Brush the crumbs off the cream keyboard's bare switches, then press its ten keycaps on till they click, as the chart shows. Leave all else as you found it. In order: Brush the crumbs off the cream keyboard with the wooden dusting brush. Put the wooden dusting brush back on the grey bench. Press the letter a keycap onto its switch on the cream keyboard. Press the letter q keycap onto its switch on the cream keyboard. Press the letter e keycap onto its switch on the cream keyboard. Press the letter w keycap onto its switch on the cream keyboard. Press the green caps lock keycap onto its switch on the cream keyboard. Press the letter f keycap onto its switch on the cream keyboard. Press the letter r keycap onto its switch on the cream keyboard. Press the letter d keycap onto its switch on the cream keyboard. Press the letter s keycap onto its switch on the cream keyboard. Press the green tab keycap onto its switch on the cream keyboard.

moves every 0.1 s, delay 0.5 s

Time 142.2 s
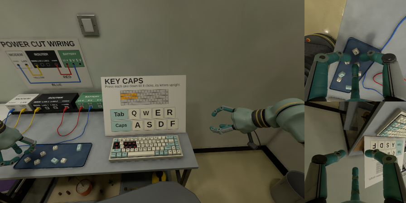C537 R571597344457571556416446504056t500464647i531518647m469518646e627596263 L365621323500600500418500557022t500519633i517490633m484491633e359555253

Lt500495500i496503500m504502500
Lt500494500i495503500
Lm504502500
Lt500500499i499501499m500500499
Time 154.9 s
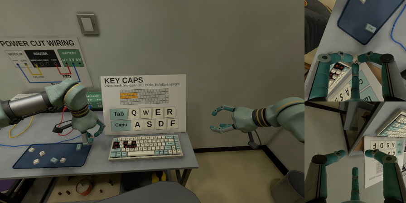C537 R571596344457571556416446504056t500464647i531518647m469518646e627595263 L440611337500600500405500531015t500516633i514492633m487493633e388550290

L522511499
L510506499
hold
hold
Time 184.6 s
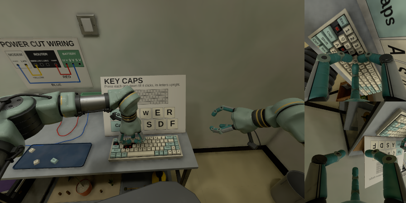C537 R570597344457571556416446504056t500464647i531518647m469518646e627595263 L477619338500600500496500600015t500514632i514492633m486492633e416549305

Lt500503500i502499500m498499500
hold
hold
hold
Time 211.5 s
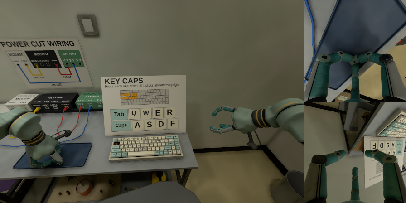C537 R571597344457571556416446504056t500464647i531518647m469518646e627595263 L395628321500600500592500461017t500515633i515492634m485492634e365541263

hold
L501491500
L504482500500497500500
L511468502500482500500
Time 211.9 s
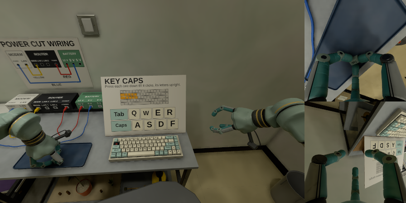C537 R571597344457571556416446504056t500464647i531518647m469518646e627595263 L395628321500600500592500461017t500516632i515492632m485492633e365542263

L519460504500465500500
L528460507500448500500
L534468509500439500500
L538478510500435500500e515493522
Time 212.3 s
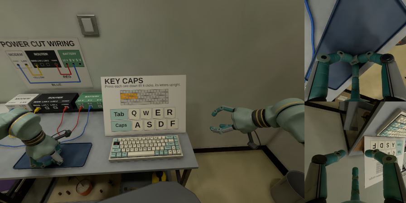C537 R571597344457571556416446504056t500464647i531518647m469518646e627595263 L395627321500600500592500461017t500516632i515492633m485492633e365541263

L538487511500433500500e517497525
L538493510500432500500
L537497509500432500500
L536498509500432500500
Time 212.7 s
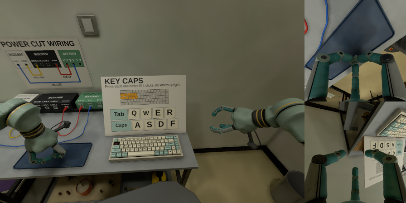C537 R571597344457571556416446504056t500464647i531518647m469518646e627595263 L401616323500600500600500495017t500516632i515492633m485492633e367536265

L535499509500432500500
L534499509500432500500
L534499509501432500500
L534499509501432500500
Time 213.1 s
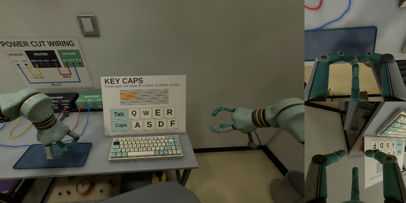C537 R571597344457571556416446504056t500464647i531518647m469518646e627595263 L413612326500600500579500561017t500516632i515492633m485492633e372535272

L535499509501432500500
L536499509500432500500
L537499510500432500500
L539500511500432500500
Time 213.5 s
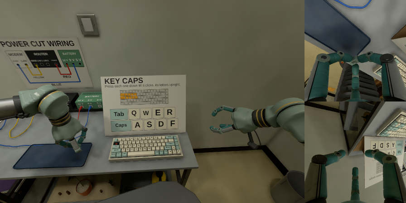C537 R571597344457571556416446504056t500464647i531518647m469518646e627595263 L424612329500600499520501598017t500516632i515492633m485492633e377538279

L541502511501432500500
L544507512501433500500
L545512511501437500500
L539515510500451499500
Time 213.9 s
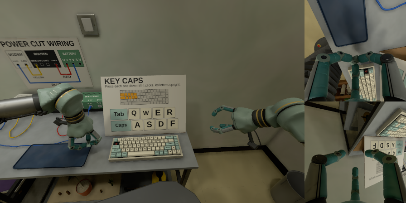C537 R571597344457571556416446504056t500464647i531518647m469518646e627595263 L435612332500600500451500587017t500516632i515492633m485492633e384542286

L530515507500468499500
L518511504500483499500
hold
L502501500501497500500
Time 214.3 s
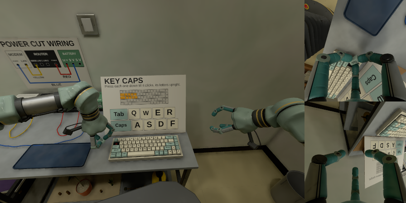C537 R571597344457571556416446504056t500464647i531518647m469518646e627595263 L447613335499600500406500534017t500516632i515492633m485492633e393548294

L500499499
hold
hold
L498502498
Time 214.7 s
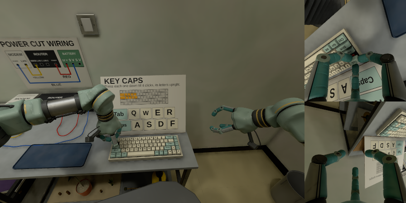C537 R571597344457571556416446504056t500464647i531518647m469518646e627595262 L457618337500600499400500498017t500516632i515492633m485492633e399553298

L497505498
L497507498
L498507498
L499506498
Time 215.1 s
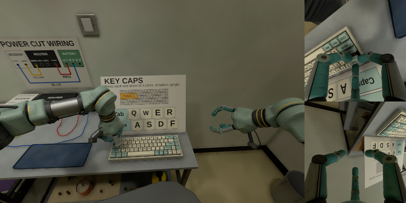C537 R571597344457571556416446504056t500464647i531518647m469518646e627595263 L457618338500600500400500497017t500516632i515492633m485492633e399553298

L499505499
Li498500499m502500499
Lt500502500i500499499m500499499
Lt500503501i502498500m499499500
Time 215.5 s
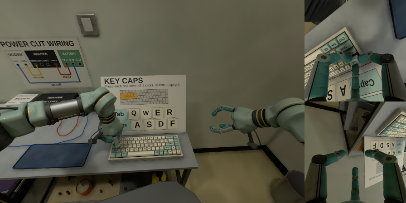C537 R571597344457571556416446504056t500464647i531518647m469518646e627595263 L456620337500600500400500497017t500516632i515492633m485492633e399555297

Lt500503501m499499500
hold
L500498498t500501500
L500495498
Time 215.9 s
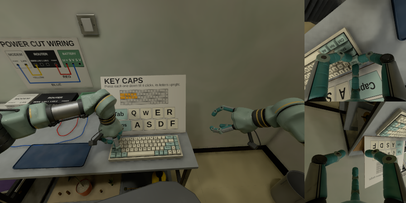C537 R571597344457571556416446504056t500464647i531518647m469518646e627595263 L456621337500600500400500497018t500516632i515492633m485492633e399556297

L500493498t500495500i497502500m504502500
L501492499i496502500
L502494499t500495500i496503500m504502500
L502497500t500496500i496503500m504502500
L501500499t500496500i496503500m504502500
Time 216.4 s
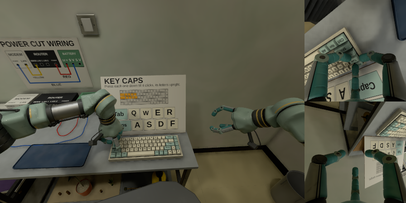C537 R571597344457571556416446504056t500464647i531518647m469518646e627595263 L456621337500600500400500497022t500519633i516490633m484491633e399555297

L500503499t500496500i495502500m504503500
L500504499t500495500i495502500m504503500
L499506499t500495500i495502500m504503500
L499506499t500495500i496503500m505502500
